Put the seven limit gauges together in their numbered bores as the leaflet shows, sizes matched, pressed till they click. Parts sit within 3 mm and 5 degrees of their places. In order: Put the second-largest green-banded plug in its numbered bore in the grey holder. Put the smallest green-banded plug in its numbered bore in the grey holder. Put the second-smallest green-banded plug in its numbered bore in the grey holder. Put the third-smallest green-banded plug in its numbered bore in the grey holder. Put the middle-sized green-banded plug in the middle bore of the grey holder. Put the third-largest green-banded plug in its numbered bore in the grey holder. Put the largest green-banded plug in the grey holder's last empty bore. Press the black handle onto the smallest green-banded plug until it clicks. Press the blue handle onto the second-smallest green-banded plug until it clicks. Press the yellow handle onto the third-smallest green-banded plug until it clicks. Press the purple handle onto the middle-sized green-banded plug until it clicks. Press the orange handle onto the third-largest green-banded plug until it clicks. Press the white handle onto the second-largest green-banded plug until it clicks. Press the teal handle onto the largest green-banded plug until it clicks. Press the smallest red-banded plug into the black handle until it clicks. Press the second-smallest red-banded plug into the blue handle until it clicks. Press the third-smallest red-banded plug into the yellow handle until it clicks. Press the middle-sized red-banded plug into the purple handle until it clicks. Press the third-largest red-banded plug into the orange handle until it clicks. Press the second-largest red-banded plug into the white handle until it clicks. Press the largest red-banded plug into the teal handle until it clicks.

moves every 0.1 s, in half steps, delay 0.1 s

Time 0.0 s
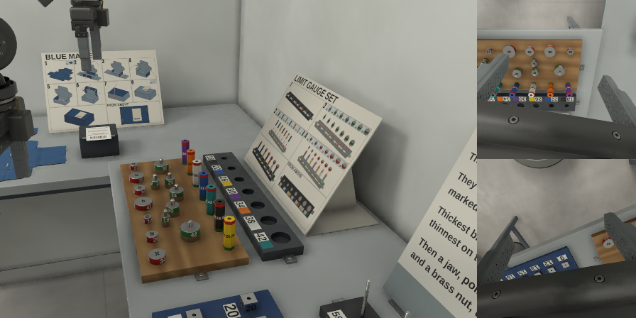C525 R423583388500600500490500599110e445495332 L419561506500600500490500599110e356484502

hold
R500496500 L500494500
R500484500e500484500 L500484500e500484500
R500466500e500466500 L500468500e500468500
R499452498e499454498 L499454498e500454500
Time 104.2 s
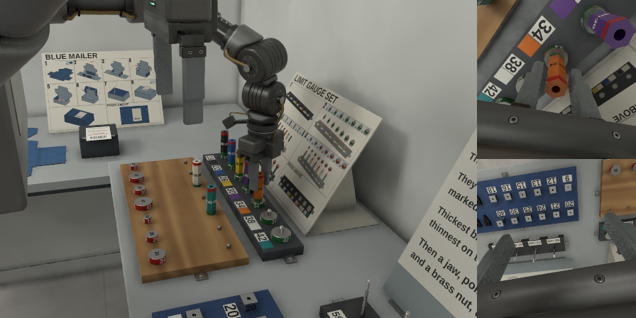C525 R486543377500600500459500591110e515461321 L518623479500600500566500575032e468523498

hold
hold
L500478500
L494456502
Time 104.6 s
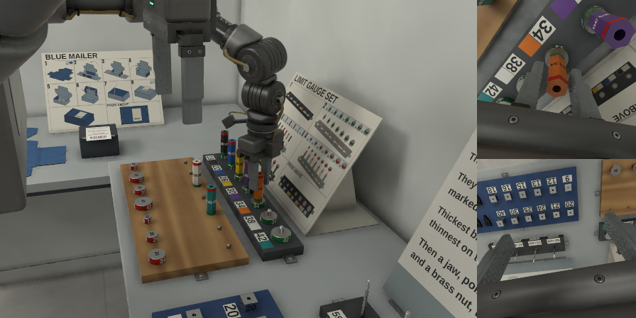C525 R486543377500600500459500591110e515461321 L518623479500600500566500575032e468522499

L475440513500494500500
L451444531500486500503e459452552
L431456545498476501500
L419476552498470501500
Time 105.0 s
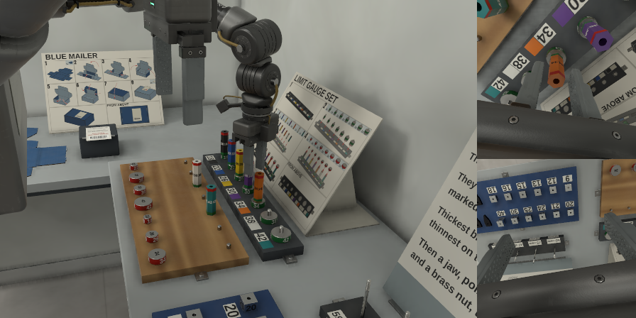C525 R486543376500600500459500591110e515461321 L512612482501600500561499579032e460514508

L411490555498468501500
L411498555501468502500
L413506554501468502500
L416514551500470500500e426506554
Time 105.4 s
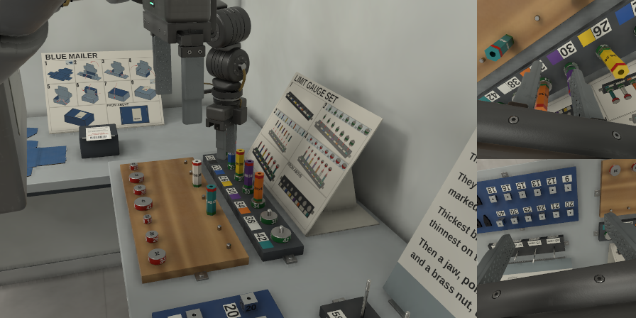C525 R486543377500600500459500591110e515461321 L494610494501600500541499591035e445514523

L429524545498472501500
L446530534498476501500
L468530521500482500500
L484524509501488502500
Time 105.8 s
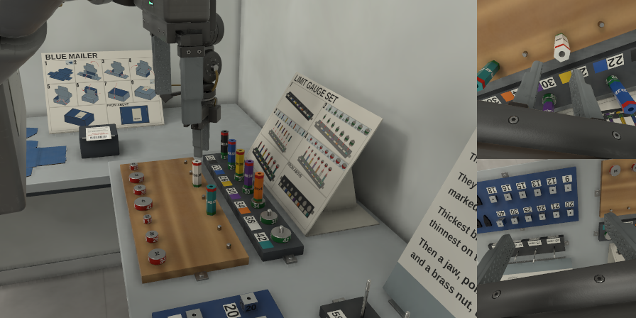C525 R486543377500600500459500591110e515461321 L480615502500600500523500597035e434517530

L496514501501494502500
hold
hold
hold
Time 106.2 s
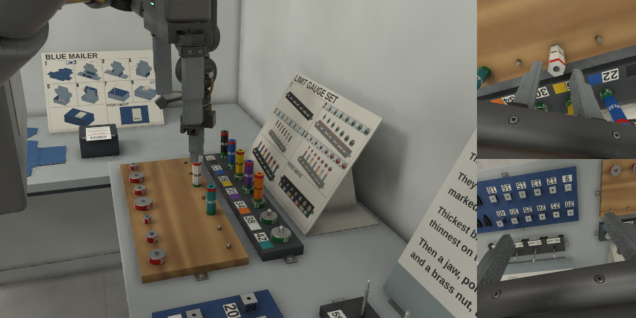C525 R486543376500600500459500591110e515461321 L479617502500600500519500598035e434518530

L500512500
L500528500
L500542500
L501546502
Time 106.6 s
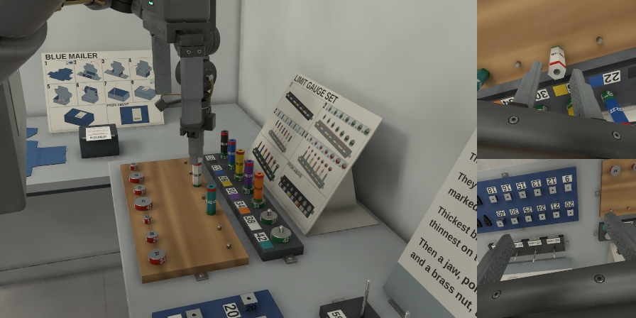C525 R486543377500600500459500591110e515461321 L479621502500600500520500598035e435521529

L500536500
L500520500
L500508500
hold
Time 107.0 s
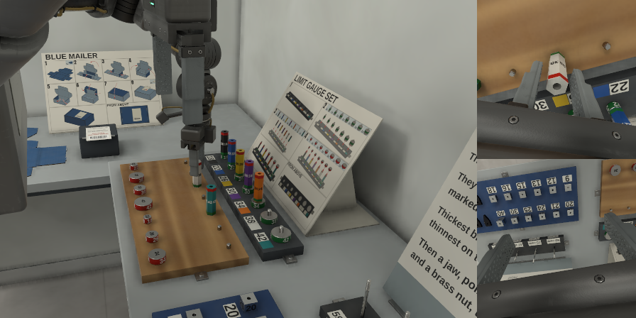C525 R486543377500600500459500591110e515461321 L479627502500600500520500598035e436525529

hold
L500500500499500498465
hold
hold
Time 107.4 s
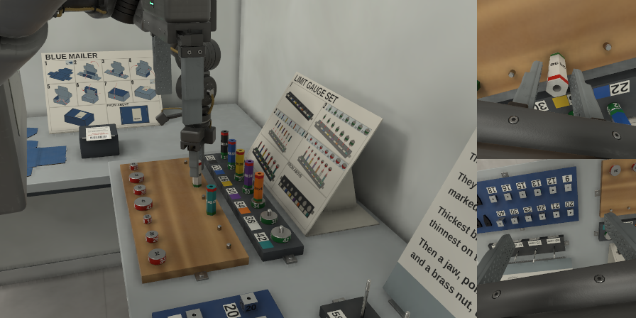C525 R486543376500600500459500591110e515461321 L479627502500600500520500598035e435525529

hold
hold
hold
hold
hold
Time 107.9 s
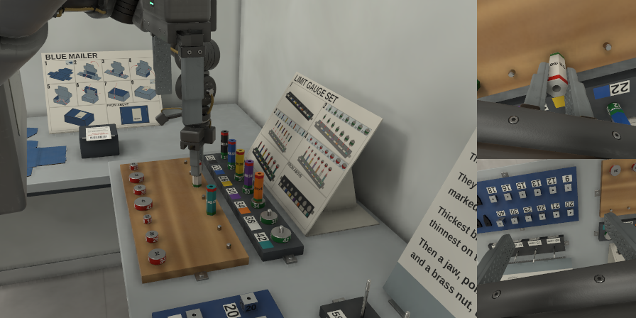C525 R486543376500600500459500591110e515461321 L479627502500600500520500598020e435525529

L500476500500504500500
L504452495500510500500e500462500
L524434478500516500500
L545434457501520502500
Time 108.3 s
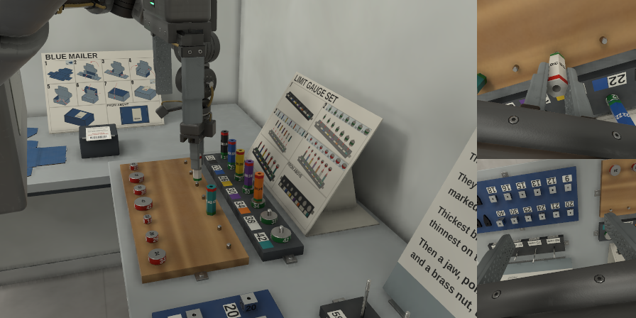C525 R486543377500600500459500591110e515461321 L481620501501600499526500597020e436519529

L567446439501522502500
L575462430500522500500
L579476425500522500500
L582482426500522500500e580488427
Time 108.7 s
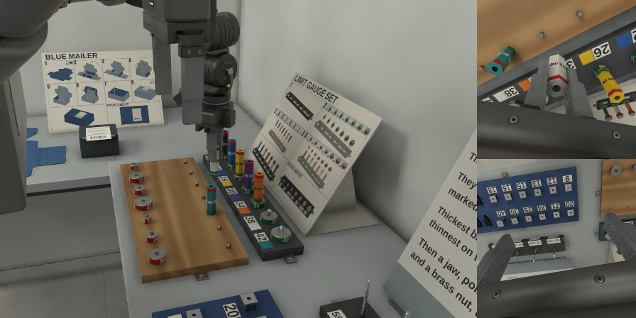C525 R486543376500600500459500591110e515461321 L496611488500600500540500591020e450515518

L579490425500522500500e578494421
L579496425499522498500e572498418
L579506425499522498500
L577512429502522499500
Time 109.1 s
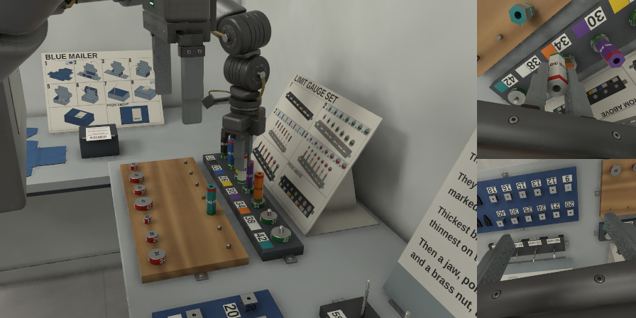C525 R486543376500600500459500591110e515461321 L512610472500600499554501584020e466514502

L567522439502520499500
L550528454499518498500
L530530473499512498500
L513524491500508497500
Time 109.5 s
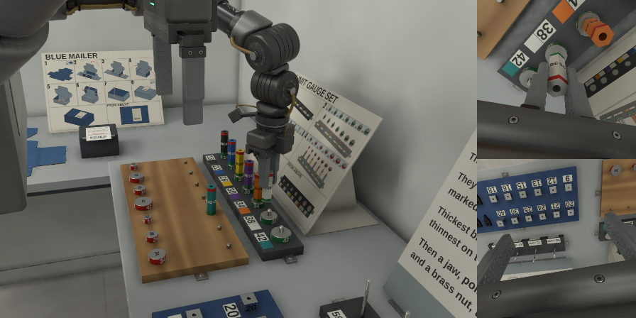C525 R487543376500600500459500591110e515461321 L523615462500600499564501576020e474519488

L503516498
L500504500500502500500
hold
hold
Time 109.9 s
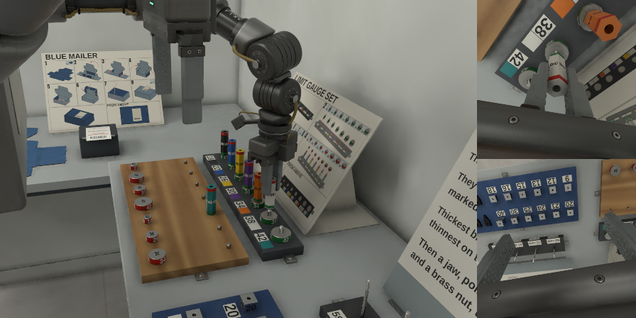C525 R486543377500600500459500591110e515461321 L524617462500600500566500575020e475520487

L499504498
L500508500
L498512501
L500514500
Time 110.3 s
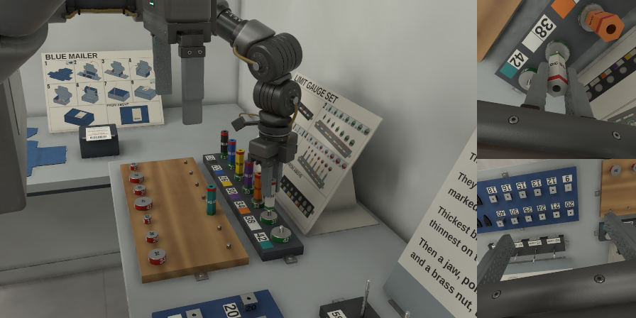C525 R486543377500600500459500591110e515461321 L524619462500600500566500575020e475521487

L499518498
L499520498
L497520500
L500518500
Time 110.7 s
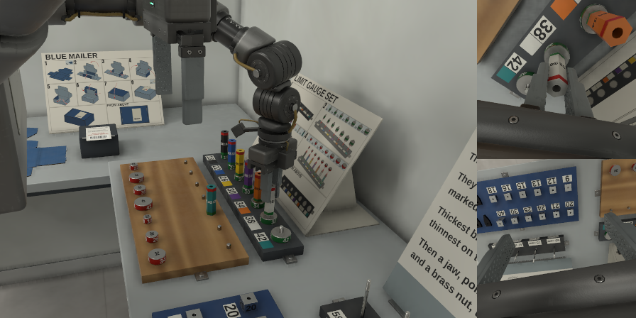C525 R486543376500600500459500591110e515461321 L524623462500600500566500575020e475524486

L500516500
L500520500
L500522500
hold
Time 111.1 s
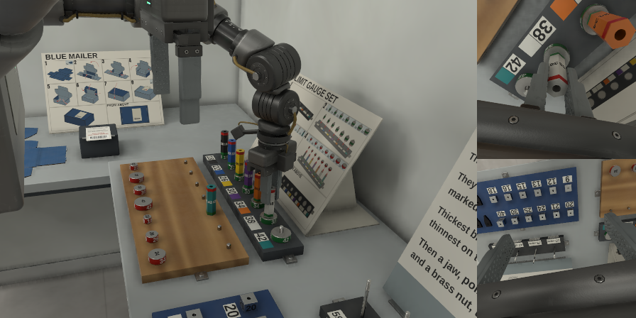C525 R486543376500600500459500591110e515461321 L524623462500600500566500575020e475525486

hold
L498510501
L498502501500500500512
hold
L500500500
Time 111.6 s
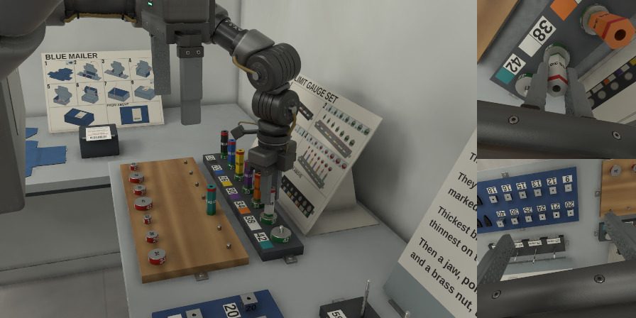C525 R486544376500600500459500591110e515461321 L524623462501600500566500575020e475524487

hold
hold
hold
hold
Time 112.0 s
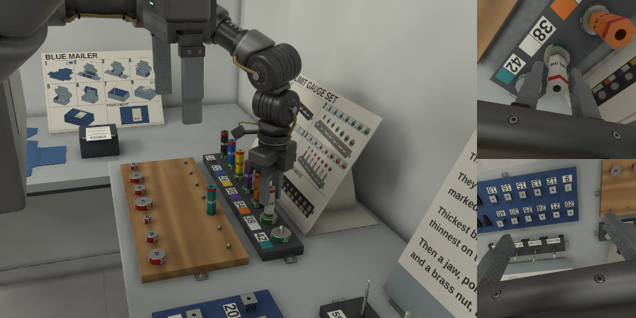C525 R486543376500600500459500591110e515461321 L524623462501600500566500575032e475525486

L500482500e503478500
L498460501500498500500
L491436501500492500500
L478428504498486501503
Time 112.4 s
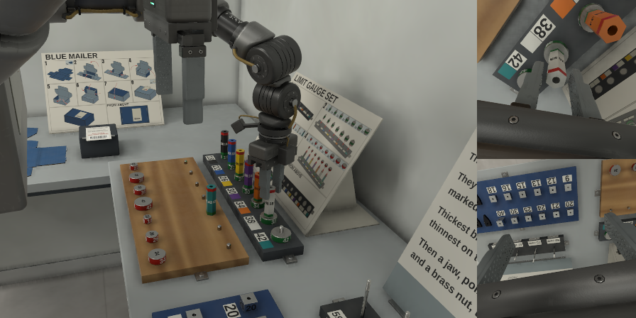C525 R486543376500600500459500591110e515461321 L523616462501600500564500577032e474519488

L455438510500478500500
L431458518500472500500
L418486520500468503500
L414504521500468503500
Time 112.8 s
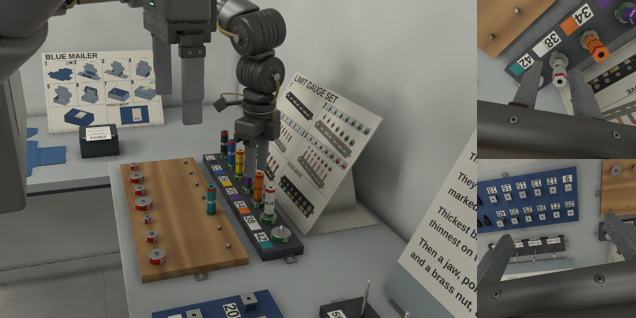C525 R486543376500600500459500591110e515461321 L511607465501600500549500587035e467513500

L414522518498468501500e458512558
L420530519500468500500e460518551
L433534514500472500500
L448534510498476501500
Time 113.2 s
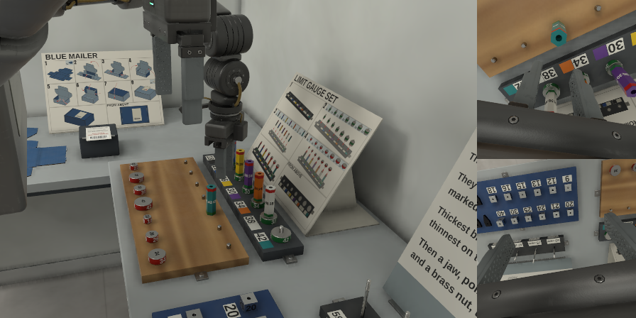C525 R486543376500600500459500591110e515462321 L495612468501600500529500596035e459517510

L469530505500482503500
L485524503501488502500
L496514501500494500500
hold
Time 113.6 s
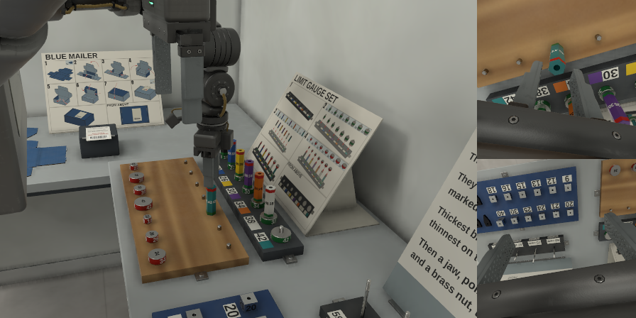C525 R486543377500600500459500591110e515461321 L491617469500600500519500598035e457521512

hold
hold
L500514500
L500528500
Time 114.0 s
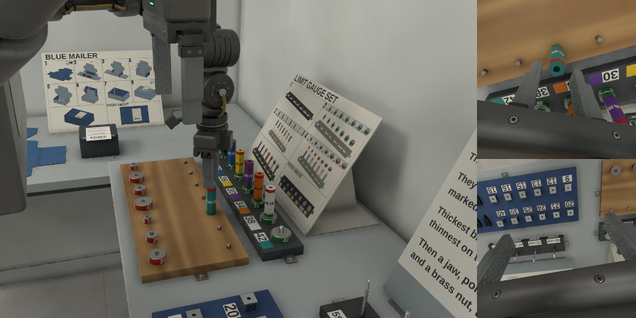C525 R486543377500600500459500591110e515461321 L491618469500600500519500598035e457522512

L500542500
L500546500
L498538501
L500520500
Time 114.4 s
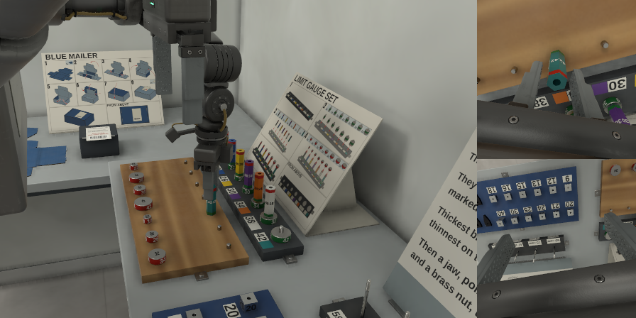C525 R486543377500600500459500591110e515462321 L491626469500600500519500598035e458528511

hold
L499502498
hold
L500500500500500500465
hold
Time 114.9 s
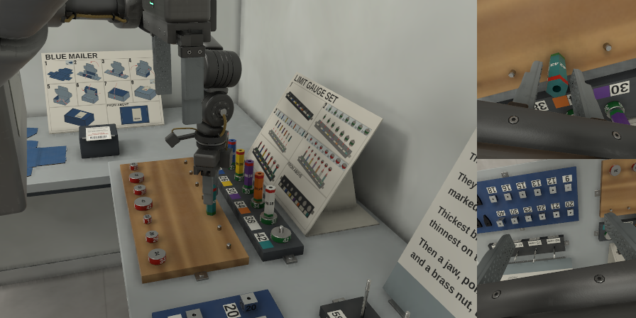C525 R486543376500600500459500591110e515461321 L491627469500600500519500598035e458529511

hold
hold
hold
hold
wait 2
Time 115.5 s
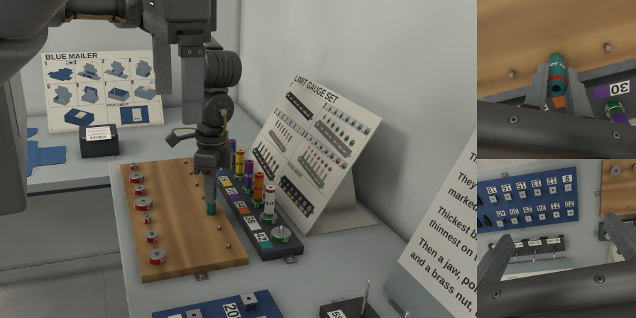C525 R486543376500600500459500591110e515461321 L491627469500600500519500598020e458529511

L500478500500506500500
L503454498500512500500
L525440484500518500500e518450484
L549440469501524502500
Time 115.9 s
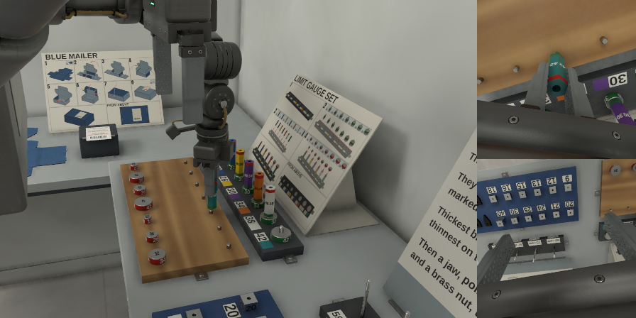C525 R486543377500600500459500591110e515461321 L492620468500600499527500596020e459523511

L570450454501526502500
L581464448500526500500
L586474445500526500500
L587484446502526499500
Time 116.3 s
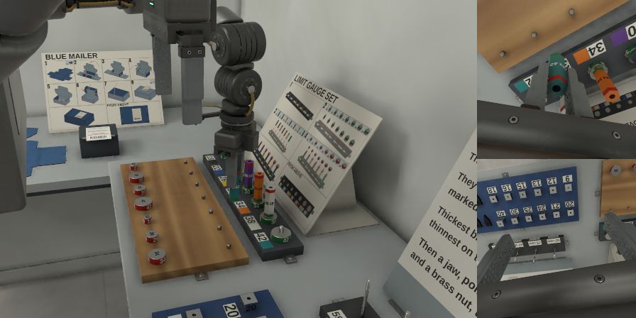C525 R486543376500600500459500591110e515461321 L508612458499600500544501590020e469517497

L586494445500526497500
L583504447500526497500e543500409
L571516455500524500500
L555524467500520500500
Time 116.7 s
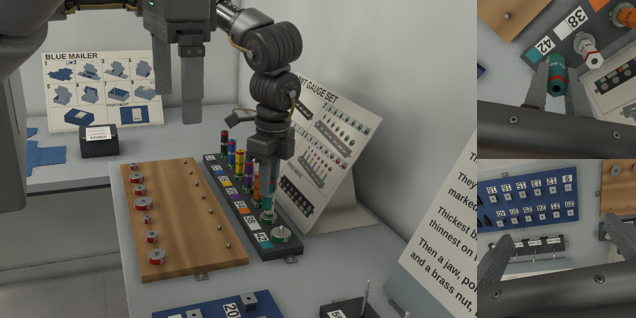C525 R486543376500600500459500591110e515461321 L525612448499600500560500580020e478518478

L531528482500514497500
L514526492500510497500
L503516500
hold
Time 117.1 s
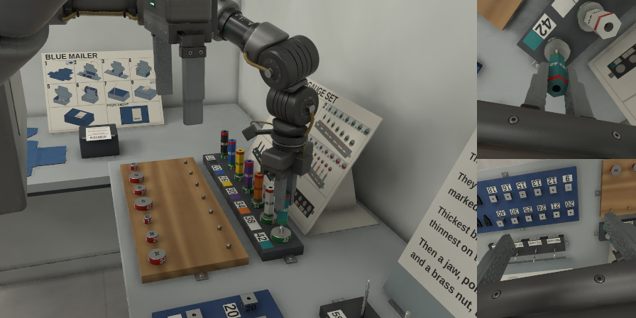C525 R486543377500600500459500591110e515461321 L529617445500600500566500575020e480522472

hold
hold
L500504500
L500508500
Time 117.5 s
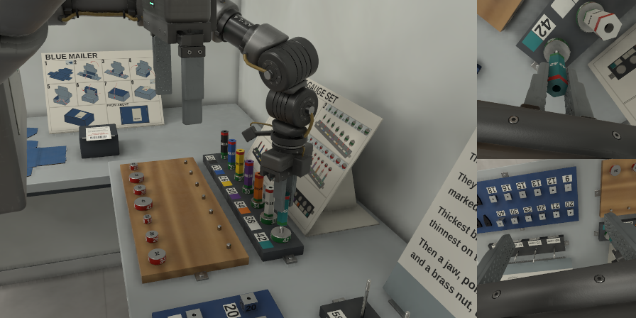C525 R486543376500600500459500591110e515461321 L529618445500600500566500575020e480522472

L498512501
L498514501
L500516500
L502518499
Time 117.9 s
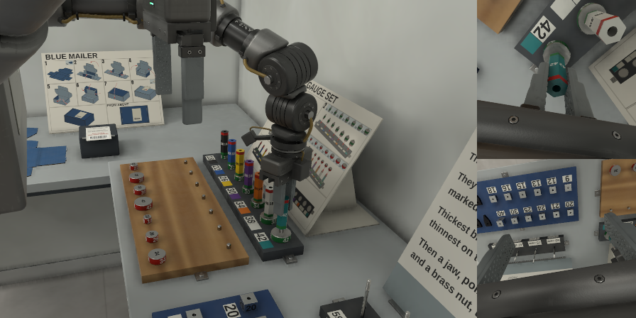C525 R486543377500600500459500591110e515461321 L529621446500600500566500575020e480524471

L499520498
L499520498
L499516498
L500518500
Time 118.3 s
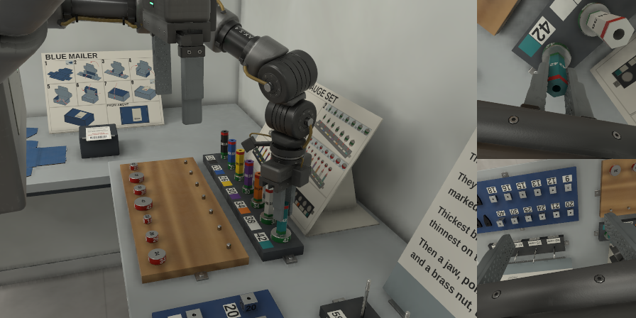C525 R486543376500600500459500591110e515461321 L529623446501600500566499575020e480526471

L500520500
hold
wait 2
L500510500
L500502500498500501512
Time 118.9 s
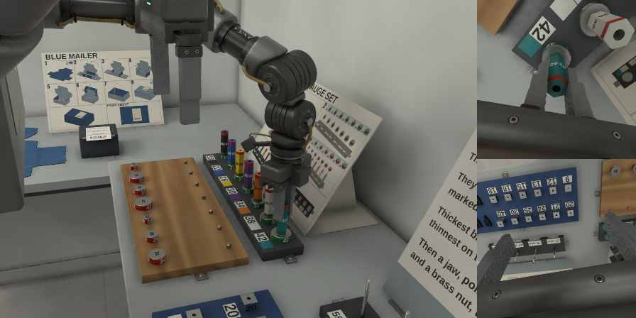C525 R486543376500600500459500591110e515461321 L529623446501600500566500575020e480526471

L500500500
hold
hold
hold
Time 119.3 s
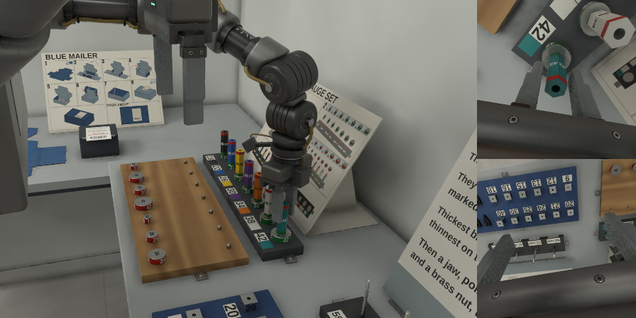C525 R487543377500600500459500591110e515461321 L529623445500600499566501575032e480526471

hold
L500500500
hold
hold
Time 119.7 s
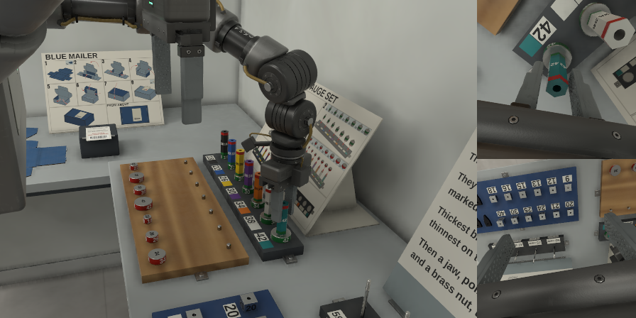C525 R486543376500600500459500591110e515461321 L529623445500600499566500575032e480526471

L500476500
L496450501
L484426502e492438526
L463420507e483430542
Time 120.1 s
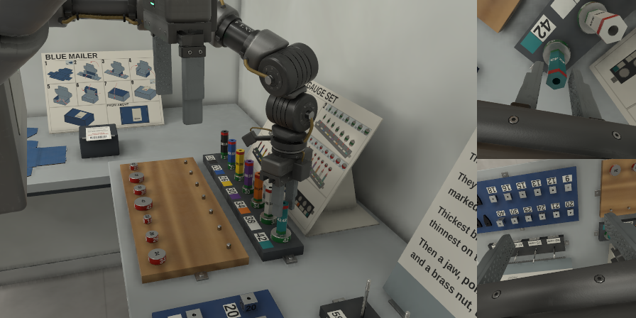C525 R486543376500600500459500591110e515461321 L529617445500600499566500576032e480519474

L434434511e474444563
L409462517501500502500
L395488519
L394508520
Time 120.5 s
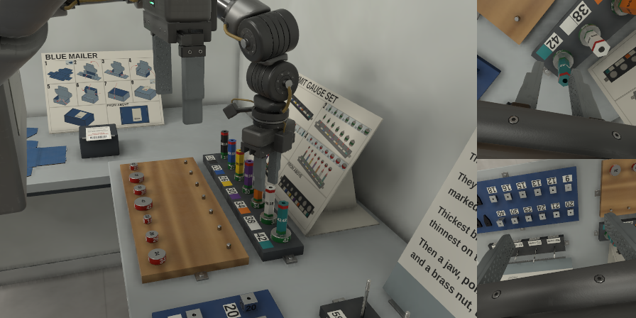C525 R486543376500600500459500591110e515461321 L514605448500600500566499575032e473511488

L394518518
L391528517
L396532516e469520550
L399536517e472524543
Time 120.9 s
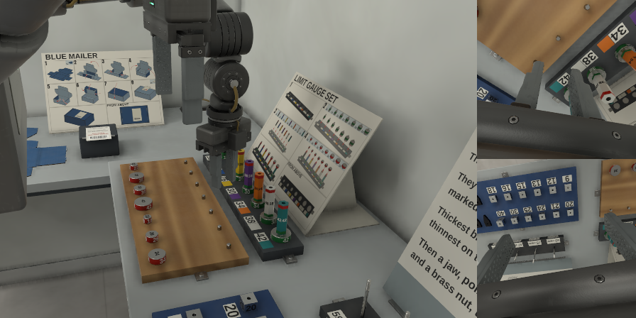C525 R486543376500600500459500591110e515461321 L493609451500600500566500575032e466515501

L399540517e474528539
L400546516
L405548515
L409552514
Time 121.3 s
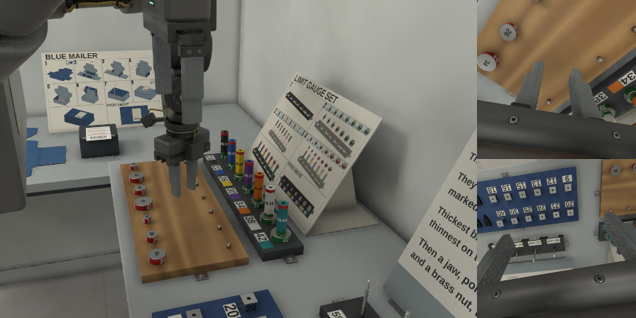C525 R486543377500600500459500591110e515461321 L473618455500600500566500575032e461522508

L422550512
L438546510
L463536507
L481526504
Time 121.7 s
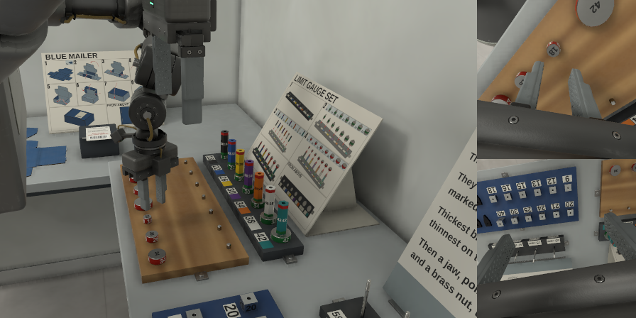C525 R486543377500600500459500591110e515461321 L458627457500600500566500575032e457532512

L493514500
L497506500
hold
hold
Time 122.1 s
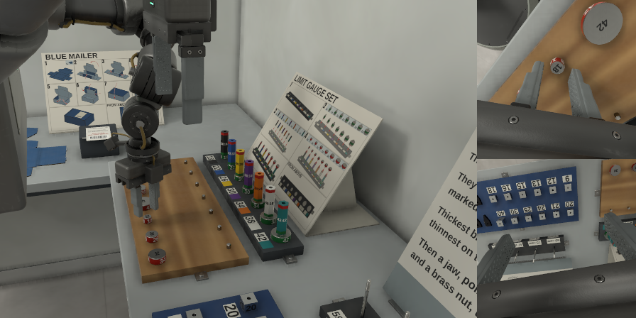C525 R486543376500600500459500591110e515461321 L456630457500600500566500575032e456534512

L500506500
L501516502
L501524502
L500526500
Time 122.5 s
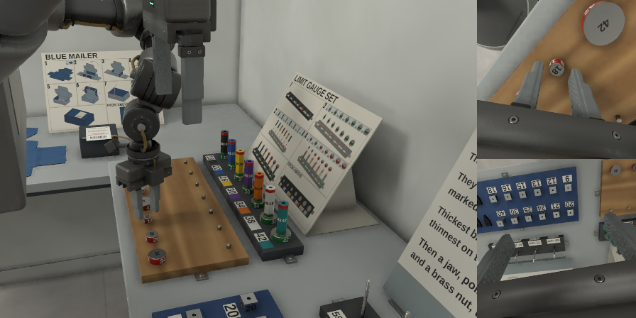C525 R486543376500600500459500591110e515461321 L457633458500600500566500575032e456536512

L499520498
L500510500
L500504500
hold
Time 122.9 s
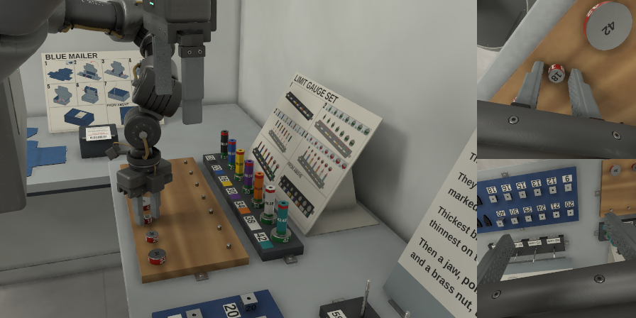C525 R486543376500600500459500591110e515461321 L456636458500600500566500575032e455539512

hold
L500500500499500498468
hold
L500500500500500500500
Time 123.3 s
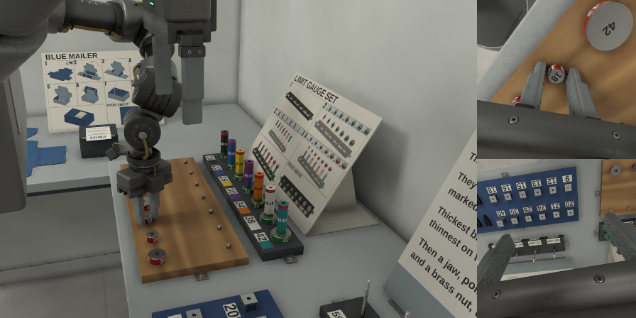C525 R486543376500600500459500591110e515461321 L456636458500600500566500575017e455539512

hold
hold
hold
L500476500
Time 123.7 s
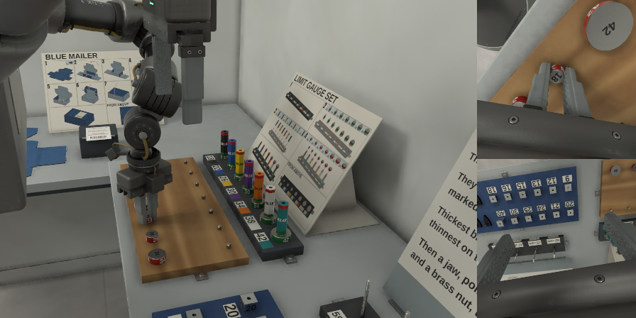C525 R486543376500600500459500591110e515461321 L457636458500600500566500575017e455539512

L502452506e506452505
L514438532
L526438560
L537446585
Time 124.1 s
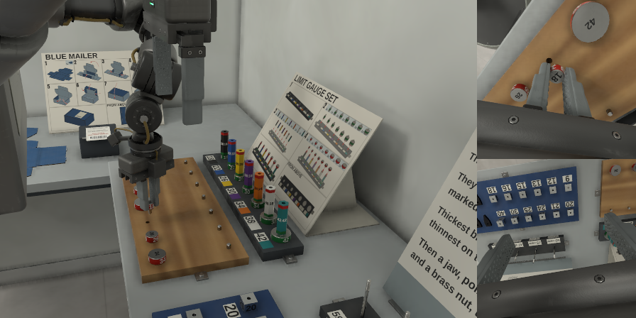C525 R486543376500600500459500591110e515461321 L459625463500600500566500575017e452528517

L541456594
L543464597
L545466596
L545470596e451468528
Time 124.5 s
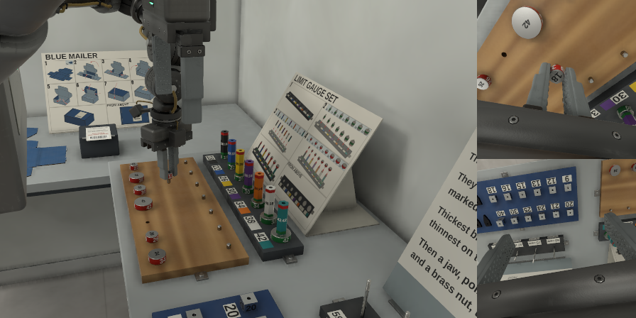C525 R486543377500600500459500591110e515461321 L468617483500600499566501575017e438519528

L543472597e458466523
L545474599
L545474599
L543478600
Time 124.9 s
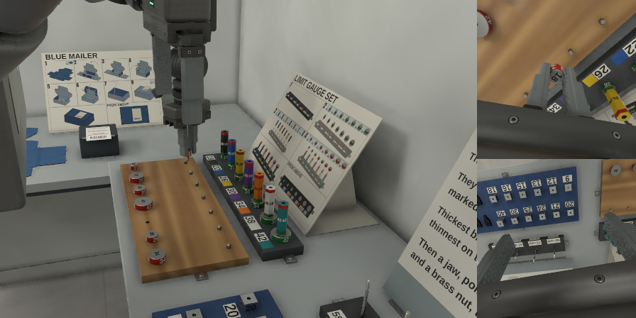C525 R486543376500600500459500591110e515461321 L477612503500600499566501575017e431514531

L545478599
L545482599
L545482596
L545486599
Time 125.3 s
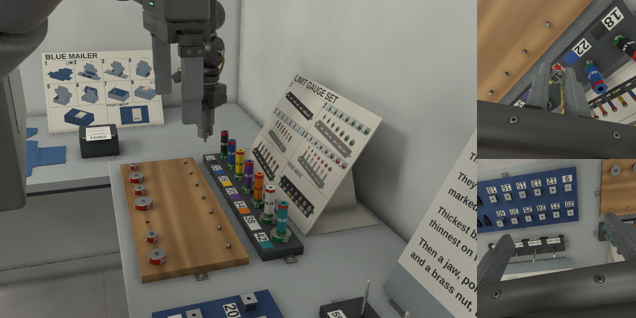C525 R486543376500600500459500591110e515461321 L486608523500600499566501575017e431512531

L545490599
L539496588
L532502568
L522510544
